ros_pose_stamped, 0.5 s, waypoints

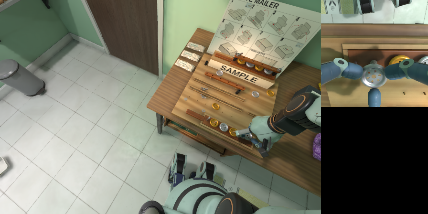R 251 -81 76, 0 0 -100, 66 75 0, 33, tips 0 -25 132, 21 11 132, -21 12 132. Base. Camera 37 227 615, 39 12 -91, 29 -96 0
pose: {position: {x: 0.2509, y: -0.0812, z: 0.0757}, orientation: {x: -0.355, y: -0.935, z: 0.001, w: 0.002}}
gripper: {position: 0.0325}
thumb: {thumb_x: 0.0000, thumb_y: -0.0254, thumb_z: 0.1324}
index: {index_x: 0.0207, index_y: 0.0112, index_z: 0.1320}
middle: {middle_x: -0.0207, middle_y: 0.0118, middle_z: 0.1319}
base: {forward: 0.0000, left: 0.0000, turn_left: 0.000}

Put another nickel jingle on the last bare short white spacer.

pose: {position: {x: 0.2502, y: -0.0815, z: 0.0617}, orientation: {x: -0.354, y: -0.935, z: 0.001, w: 0.001}}
gripper: {position: 0.0178}
thumb: {thumb_x: 0.0000, thumb_y: -0.0223, thumb_z: 0.1310}
index: {index_x: 0.0177, index_y: 0.0085, index_z: 0.1301}
middle: {middle_x: -0.0187, middle_y: 0.0088, middle_z: 0.1309}
base: {forward: 0.0000, left: 0.0000, turn_left: 0.001}
